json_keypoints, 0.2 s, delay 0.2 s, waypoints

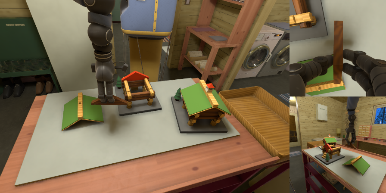R 810 -154 191, 1 0 -100, 100 6 1, 13, tips 0 -18 176, 15 17 178, -15 19 177. Base. Camera 1296 -7 617, -76 1 -65, -2 100 5
{"arm": {"points": [809.1, -153.6, 310.5, 793.6, -154.5, 190.4, 826.7, -152.7, 190.7], "thumb": [0.0, -17.9, 176.3], "index": [15.2, 17.1, 177.8], "middle": [-15.2, 18.5, 177.5]}, "base": [0.0, 0.0, 0.000]}

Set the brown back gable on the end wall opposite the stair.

{"arm": {"points": [777.1, -115.2, 327.2, 767.2, -116.6, 207.2, 787.0, -114.1, 207.2], "thumb": [0.0, -8.1, 172.6], "index": [15.2, 9.1, 175.6], "middle": [-15.2, 11.7, 175.0]}}
